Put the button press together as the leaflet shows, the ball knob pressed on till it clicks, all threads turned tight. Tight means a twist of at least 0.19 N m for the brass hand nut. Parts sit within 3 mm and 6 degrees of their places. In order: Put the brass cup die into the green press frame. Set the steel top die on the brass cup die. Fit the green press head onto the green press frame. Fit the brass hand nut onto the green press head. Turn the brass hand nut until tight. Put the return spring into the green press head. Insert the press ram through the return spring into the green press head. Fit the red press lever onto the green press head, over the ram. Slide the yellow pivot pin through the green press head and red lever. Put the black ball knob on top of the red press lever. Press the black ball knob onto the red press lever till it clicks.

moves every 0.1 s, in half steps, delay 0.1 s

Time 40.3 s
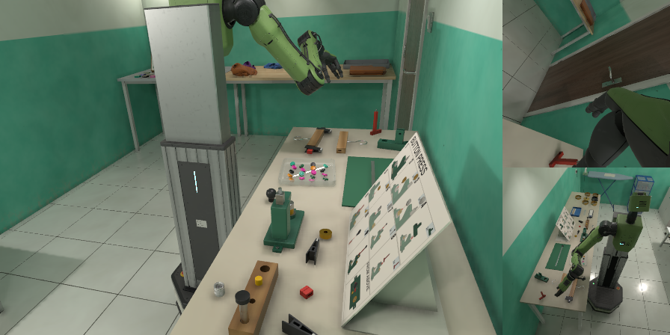C524 R593582667540587472561498580096t515488623i524606624m506607625r490541566e553569594

R500546500e500546500
R500548500e500546500
R498546500e500546500
R498546500e500546500
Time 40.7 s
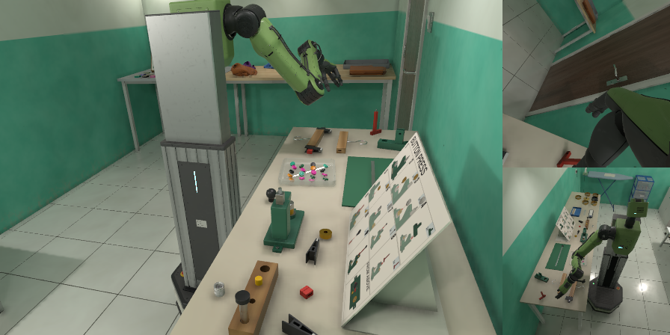C524 R593590667540587472561498579096t515488623i524606624m506607625r490541566e553576594

R498544502e500546502
R500540502e500544504
R500530500e503540506
R500516500e502522504
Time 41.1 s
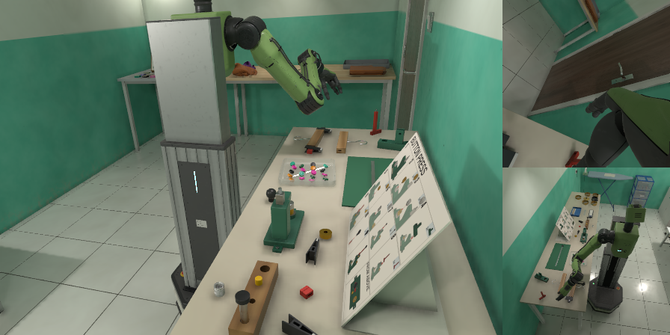C524 R593600667540587471561498579096t515488623i524606624m506607625r490541566e554588595

hold
hold
hold
hold
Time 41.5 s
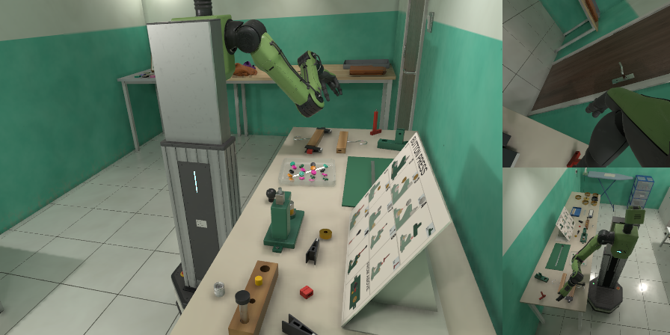C524 R593600667540587471561498579096t515488623i524606624m506607625r490541566e554589595

R502500500t500501500i500499500m500499500
R512502497500506500500t500509501i500491501m500491500
R530504495500512500500t500511501i500487501m500488500
R555506488500522500500t500515501i500486500m500488500
R574506480500530500500t500514500i500488500m500488500
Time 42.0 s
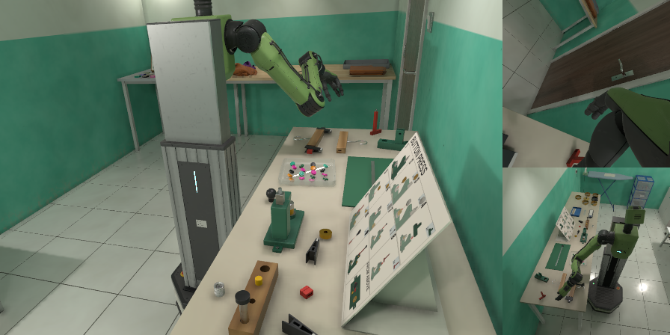C524 R597601666538587469565498576084t515497624i524595626m506597625r490541566e556587595

R585504471500536500500t500513500i500488500m500488500
R589502465500538500500t500513500i500488500m500488500
R588498459500538498500t500506500i500495500m500489500
R584496455502538498500t500504500i500495500m500495500
